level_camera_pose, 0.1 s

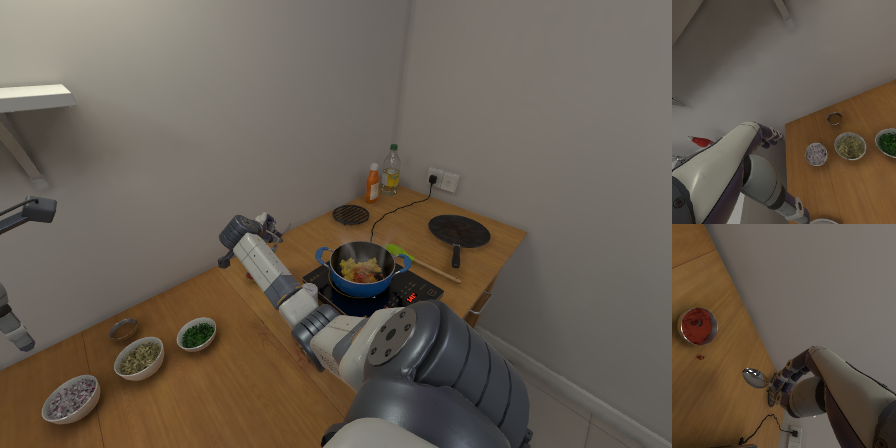R -189 522 715, 59 68 43, -54 -7 84, 2, tips 15 39 125, 24 55 125, 6 55 125, -11 43 57, -22 41 52. L -468 331 244, 0 100 0, 89 0 -45, 96, tips 15 12 123, 21 -106 124, 4 -106 125, -13 -107 122, -28 -104 102. Base. Head -63 33. Camera 1498, 0 55 84, 100 0 0
R453630429559568543446493584002t500500500i500500500m500500500r500500500l500500500 L383583311500600500589500455096t500500500i500500500m500500500r500500500l500500500 B500500500 E500500

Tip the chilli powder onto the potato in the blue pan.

R445640431554573542446492584000t500510497i499496498m499494497l501500500
